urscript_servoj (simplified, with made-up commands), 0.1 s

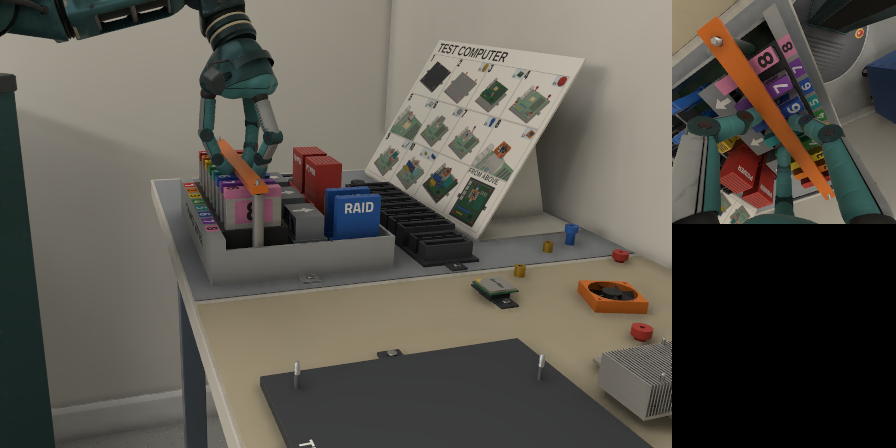R joints 48 -16 121 -33 -85 -123, 196 -214 121, 1 2 -100, 32 95 2, 42, tips 0 -37 151, 12 7 155, -32 19 152. Torso joints 825. Base. Camera -569 -655 331, 88 35 -32, 37 -93 3
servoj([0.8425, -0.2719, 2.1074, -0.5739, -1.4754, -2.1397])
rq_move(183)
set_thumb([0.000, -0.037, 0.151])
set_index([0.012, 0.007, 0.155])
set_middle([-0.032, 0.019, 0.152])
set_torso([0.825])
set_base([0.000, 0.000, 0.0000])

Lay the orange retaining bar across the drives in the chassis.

servoj([0.8455, -0.2706, 2.1039, -0.5714, -1.4737, -2.1406])
rq_move(208)
set_thumb([0.000, -0.037, 0.154])
set_index([0.004, 0.002, 0.151])
set_middle([-0.033, 0.018, 0.152])
set_base([0.000, 0.000, -0.0002])
